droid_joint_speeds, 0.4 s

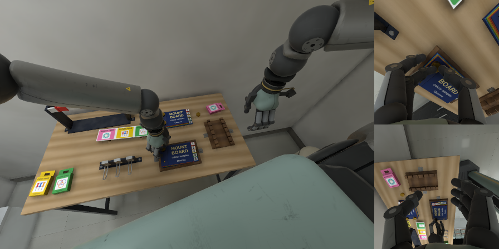R joints -3 117 6 140 -70 19 -24, 332 -377 229, 0 0 -100, -98 18 0, 60, tips 0 -39 145, 23 38 146, 0 38 146, -23 38 146. L joints 104 0 -124 103 -54 6 -51, 431 -28 53, 1 -1 -100, 48 -88 1, 2, tips 0 13 144, 23 -30 147, 0 -7 142, -23 -29 146. Torso joints 760. Base. Head -22 55. Camera 118 -29 655, 53 -21 -82, -37 -93 0

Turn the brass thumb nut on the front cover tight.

[0.01, 0.00, 0.00, 0.01, 0.00, 0.00, 0.01, 0.52, 0.000, 0.000, 0.000, 0.000, 0.000, 0.000, 0.000, 0.000, 0.000, 0.000, 0.000, 0.000, 0.14, -0.03, -0.05, 0.06, 0.10, 0.09, -0.75, 0.97, 0.000, -0.006, -0.004, 0.000, 0.000, 0.000, 0.000, 0.033, -0.010, 0.000, 0.000, 0.000, 0.000, 0.000, 0.000, 0.000, 0.00, 0.00]
